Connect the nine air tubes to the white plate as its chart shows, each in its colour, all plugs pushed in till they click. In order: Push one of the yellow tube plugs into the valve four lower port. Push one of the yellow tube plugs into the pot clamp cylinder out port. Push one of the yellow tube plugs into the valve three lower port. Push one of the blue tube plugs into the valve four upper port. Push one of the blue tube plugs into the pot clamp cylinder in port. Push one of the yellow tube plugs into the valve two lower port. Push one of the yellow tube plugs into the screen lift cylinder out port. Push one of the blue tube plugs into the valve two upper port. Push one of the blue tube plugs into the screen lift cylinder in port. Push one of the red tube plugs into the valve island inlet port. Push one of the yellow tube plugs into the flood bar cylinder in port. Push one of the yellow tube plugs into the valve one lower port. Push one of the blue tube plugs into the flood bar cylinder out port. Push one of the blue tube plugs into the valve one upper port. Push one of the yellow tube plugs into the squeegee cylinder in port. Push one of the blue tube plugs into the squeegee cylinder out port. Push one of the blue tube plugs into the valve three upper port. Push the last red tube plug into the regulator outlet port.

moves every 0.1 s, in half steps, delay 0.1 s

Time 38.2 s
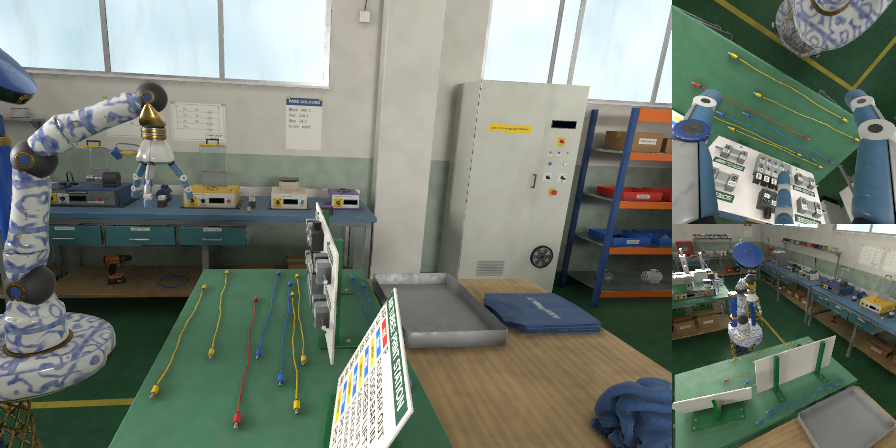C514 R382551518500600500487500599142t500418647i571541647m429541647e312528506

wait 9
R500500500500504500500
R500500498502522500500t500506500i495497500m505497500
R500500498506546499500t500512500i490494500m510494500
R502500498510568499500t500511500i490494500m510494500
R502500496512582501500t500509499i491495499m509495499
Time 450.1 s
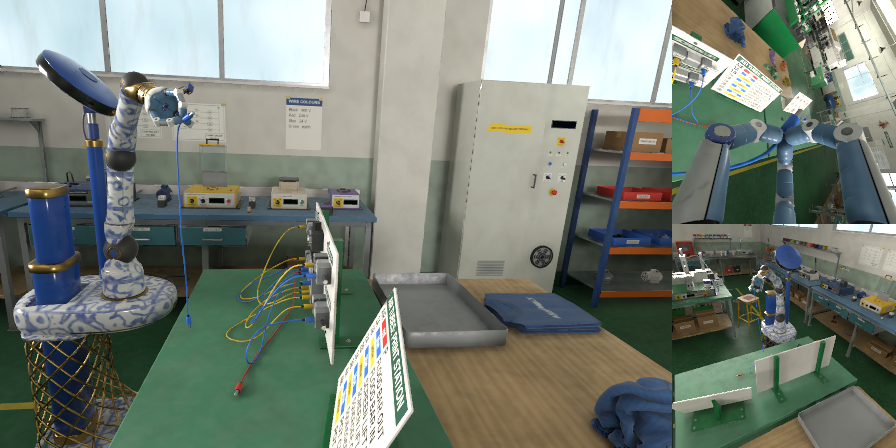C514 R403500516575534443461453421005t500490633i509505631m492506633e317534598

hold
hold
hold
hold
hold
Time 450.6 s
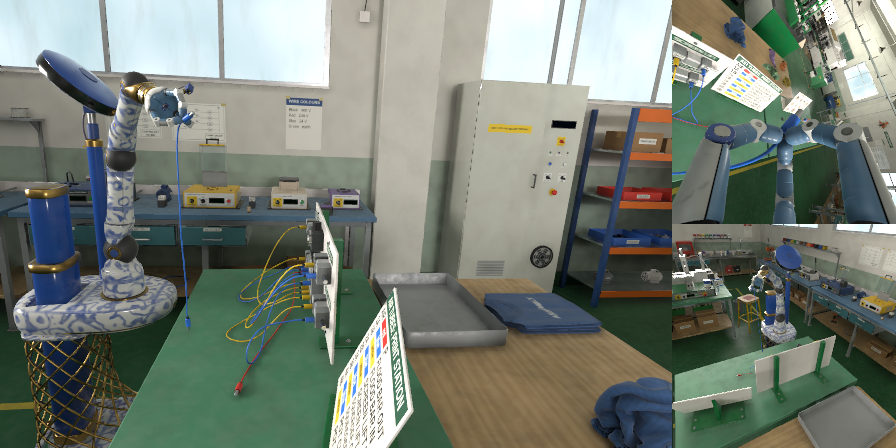C514 R403500516575534443461453421005t500490633i509505631m492506633e317534598

hold
hold
hold
hold
hold
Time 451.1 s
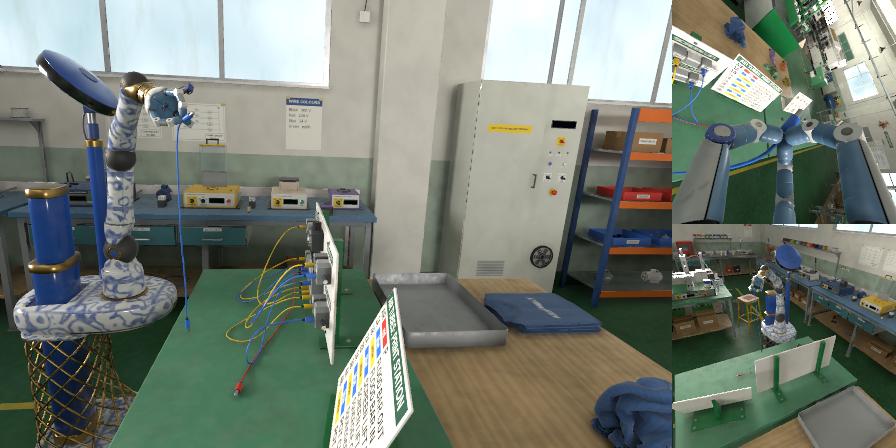C514 R403500516575534443461453421005t500490633i509505631m492506633e317534598

hold
hold
hold
hold
hold
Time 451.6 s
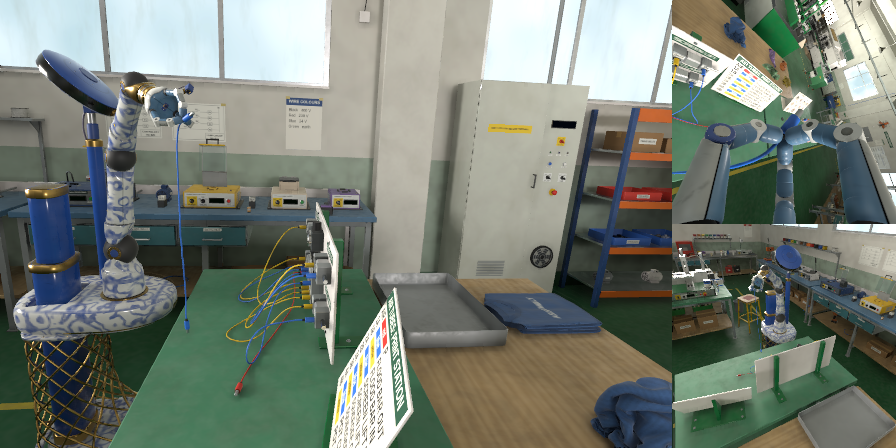C514 R403500516575534443461453421005t500490633i509505631m492506633e317534598

hold
hold
hold
hold
hold
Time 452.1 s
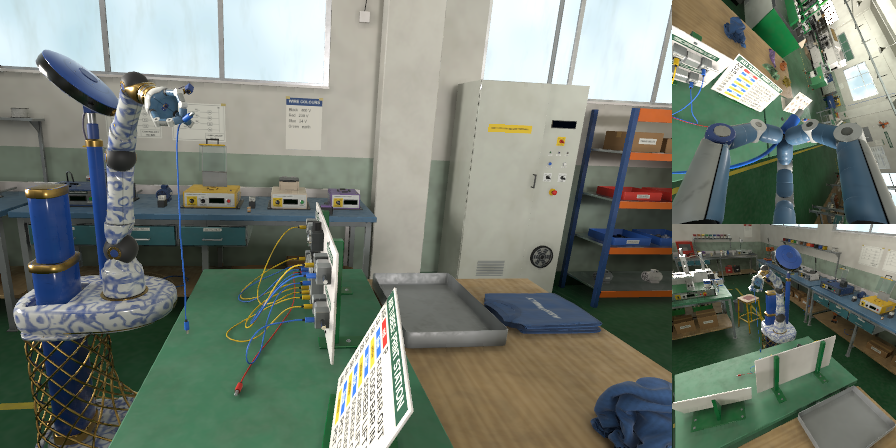C514 R403500516575534443461453421005t500490633i509505631m492506633e317534598

hold
hold
hold
hold
hold
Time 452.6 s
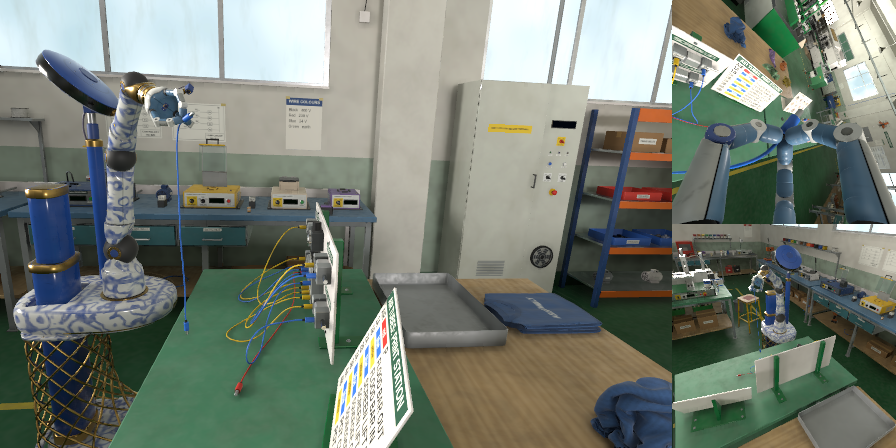C514 R403500516575534443461453421005t500490633i509505631m492506633e317534598

hold
hold
hold
hold
hold
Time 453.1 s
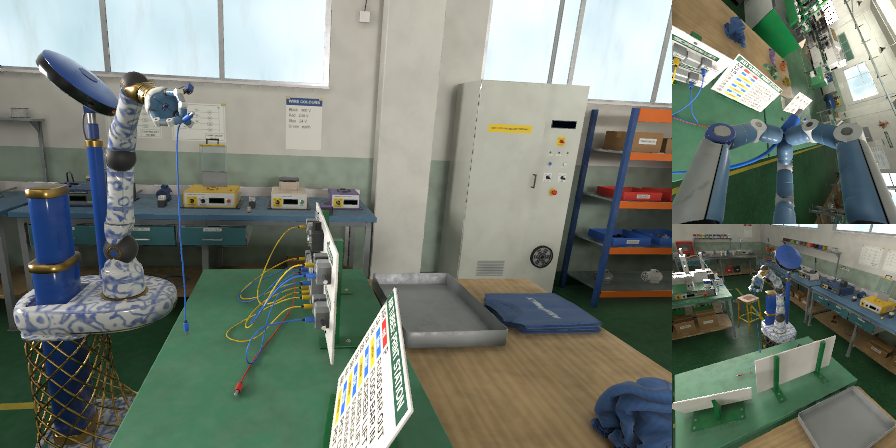C514 R403500516575534443461453421005t500490633i509505631m492506633e317534598

hold
hold
hold
hold
hold
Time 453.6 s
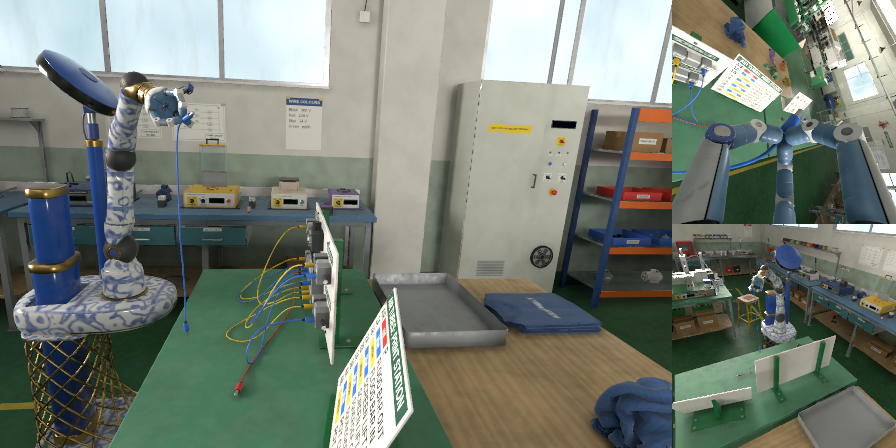C514 R403500516575534443461453421005t500490633i509505631m492506633e317534598

hold
R513512525505496507500
R528528551508490513500
R541538572510484517500
R542544582512482521500
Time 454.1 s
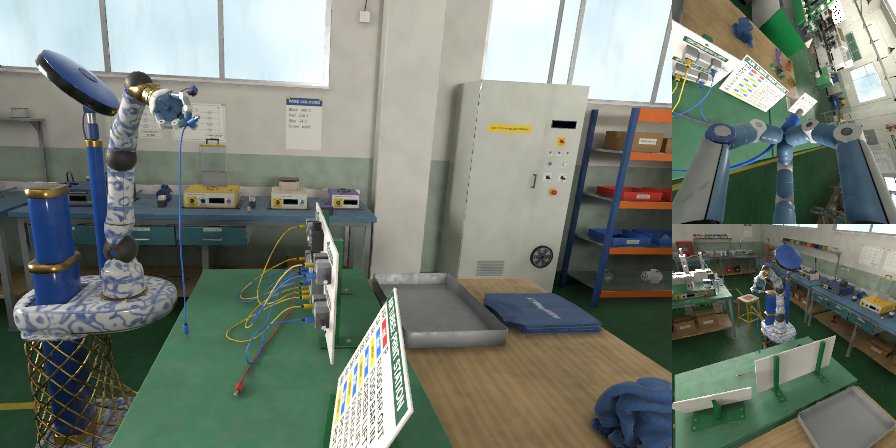C514 R406504522575539446466453419004t500490633i509505630m492506633e317534598

R546550587512480521500m504497497
R546552587510480519500t500503498m504496497
R544554585510480519500
R544558583510480517500
R546562583508480515500
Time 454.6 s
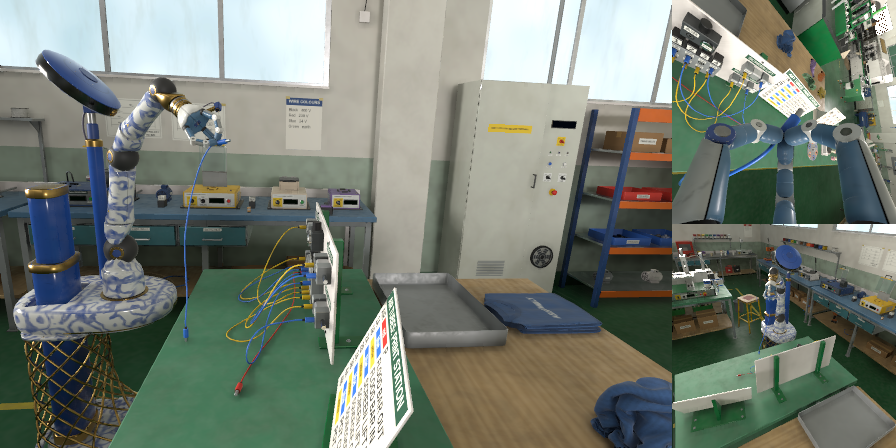C514 R418517544574556463488457410004t500490633i508505630m492506633e319534600

R540558580506480513500
R534550569505482511500
R526540551505488507500
R523536544503490506500
R523538544503490506500t500503499m503497498
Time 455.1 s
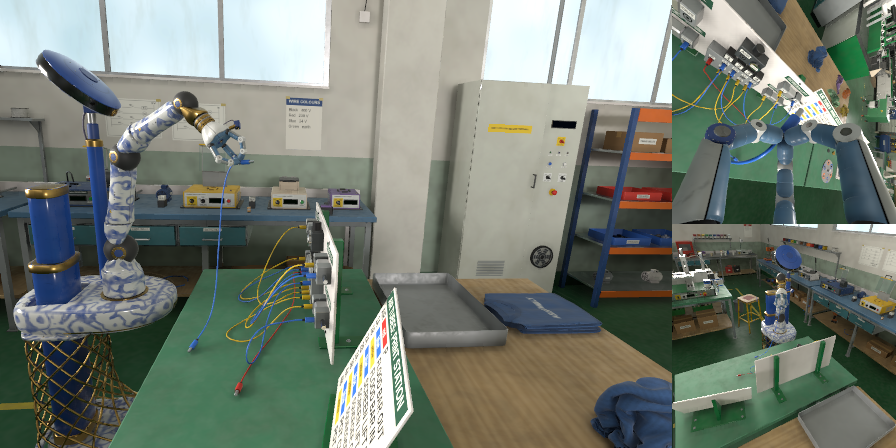C514 R428531564572566478506461408004t500490633i508505630m492506633e318534602

R529552557503486508500
R536568568503484508500
R539578576503484506500
R537584576503484506500
R535590576502484504500
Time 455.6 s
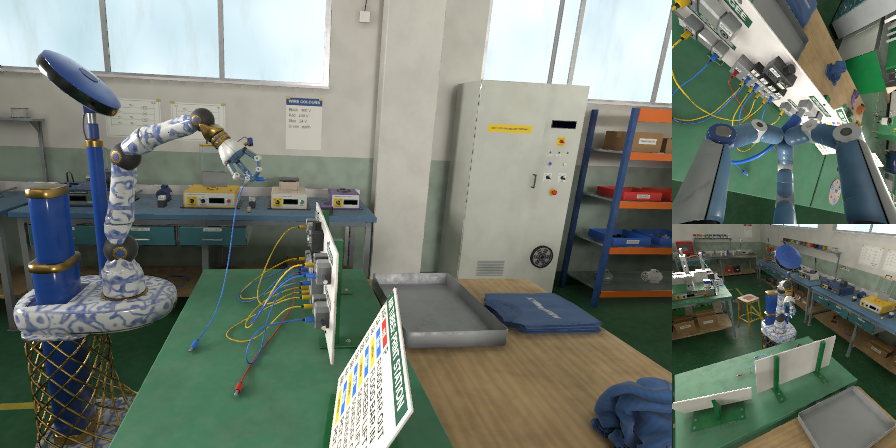C514 R436547580570570487520464409004t500490633i508505630m492506634e319534604

R535592572500486502500t500503498m504496497
R533598573500488502500i499499500
R533602573502488502500m504496496
R532604571502488500500t500504498
R534604569500488498500
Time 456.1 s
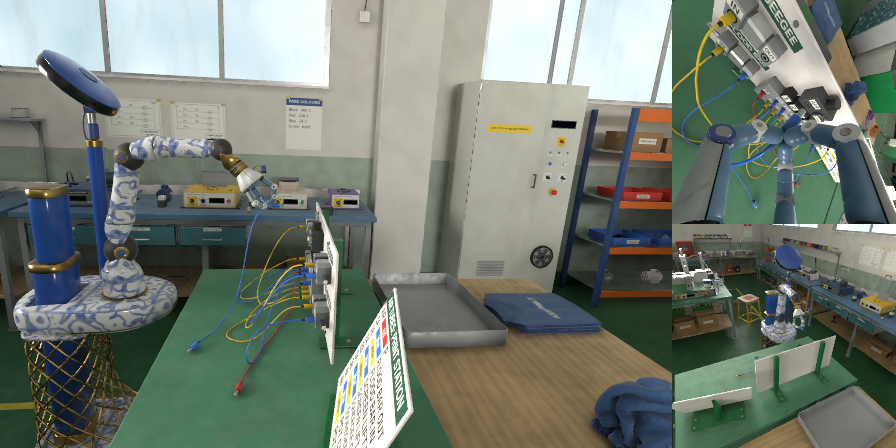C514 R445573600569572496532465412003t500491633i508504630m492506634e321535607

R536598564500490500500e538510534
R539588558500492500500
R543562541500494498500
R543534519
R533514508502498500500
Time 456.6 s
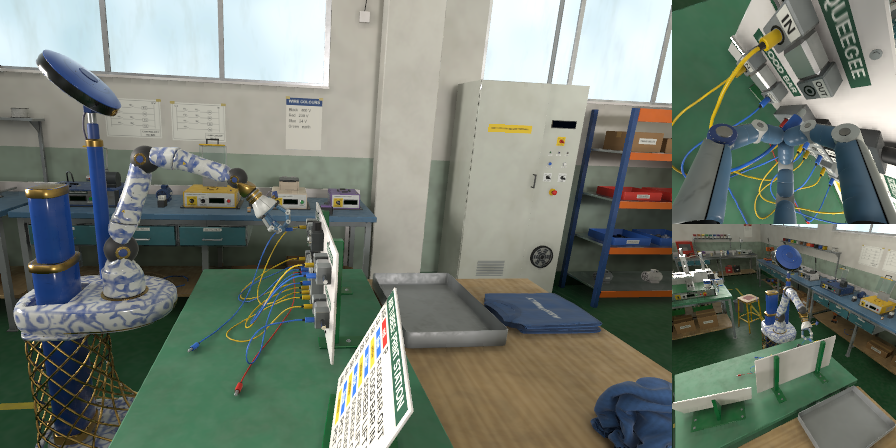C514 R456597616569572502539465415003t500491633i507504630m492507634e332538615

R521506506m504495497
R508500501500498498500t500503498
R502500500
hold
hold
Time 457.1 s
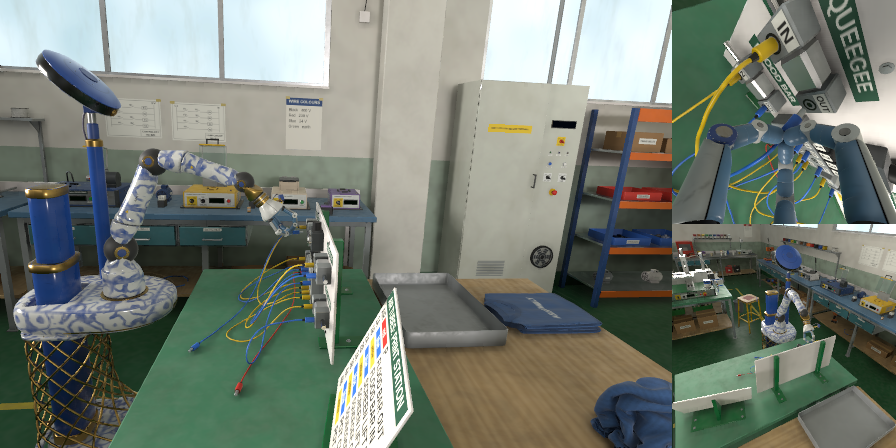C514 R460599618569572503540465415003t500491633i507504630m492507634e337540616

hold
hold
R508494499499502510500
R514490498498502518500
R518494498498500516500
R514498498499500508500
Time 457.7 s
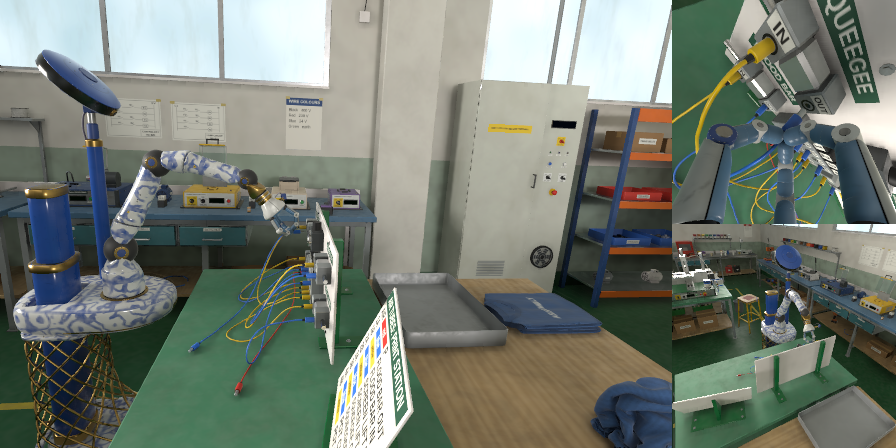C514 R462598618565576502541467415003t500491633i507504630m492507634e340541617

R512502497
R512506499
R512504501500500500500
R510498501
hold
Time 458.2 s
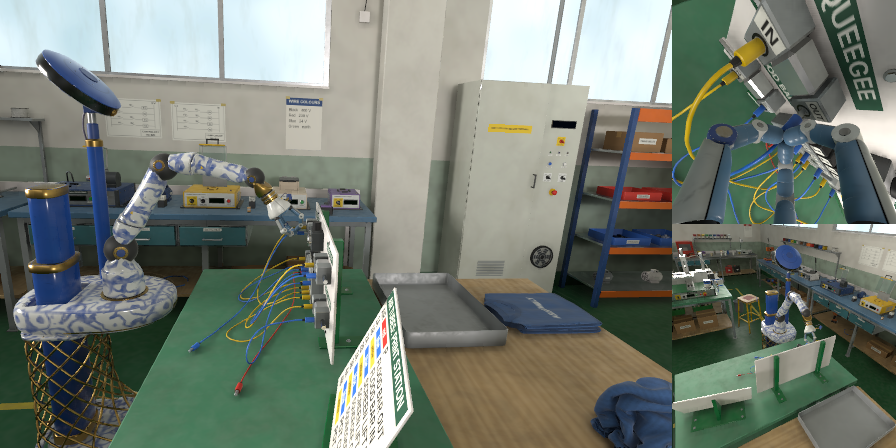C514 R465599617561579502543468415003t500491633i507504630m492507634e345544618

R504500500
hold
R504500500t500504498m505495496
hold
hold
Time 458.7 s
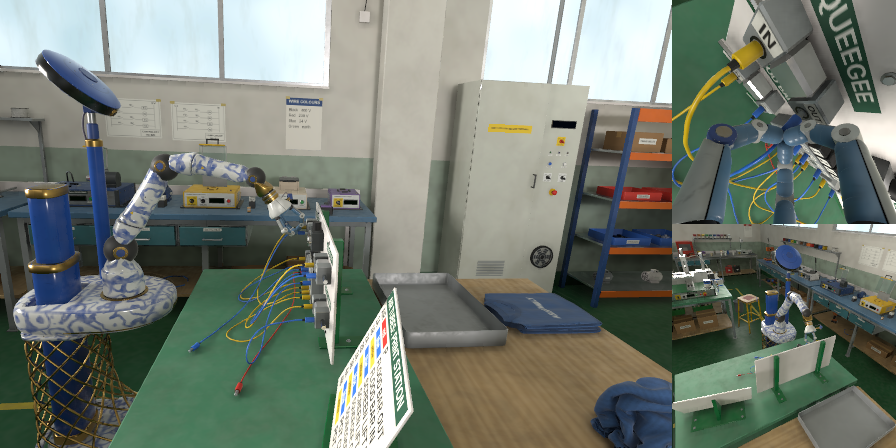C514 R466599617562579502543468415003t500491633i507504630m492506634e346544619

hold
R504500500
R512502499
R520504500
R524504501
R524504501
R522504501
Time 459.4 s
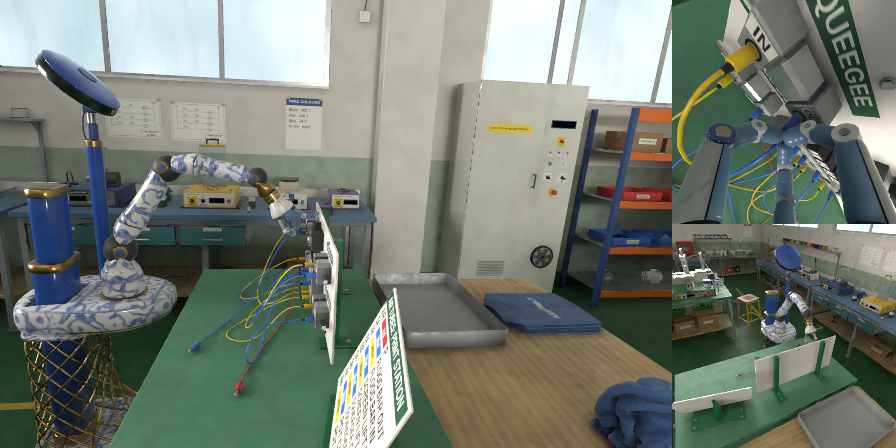C514 R467599618561579502543468415003t500490633i507504630m492506634e348546619

R516502500
R516504500
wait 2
R508502499t500504498i501501501m505497496
R500502498t500498499i505503501m500500497
R496502496t500491500i510506502m494504498
